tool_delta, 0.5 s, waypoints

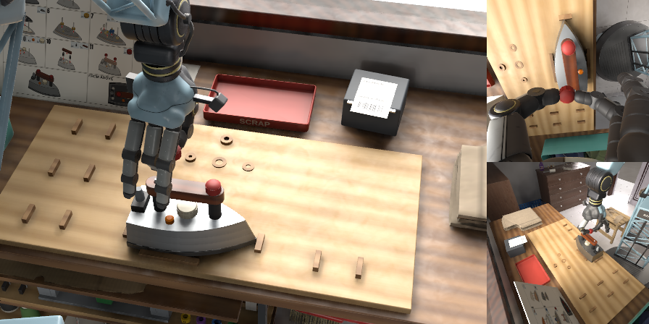R -133 886 908, 1 100 -1, -39 -1 -92, 21, tips 0 -25 157, 30 95 176, 0 20 160, -30 96 176. Base. Camera 1088, -1 71 71, 100 2 0

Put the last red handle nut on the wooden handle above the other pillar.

R471520516499499479485t500504499i500500499m500493497r500500500
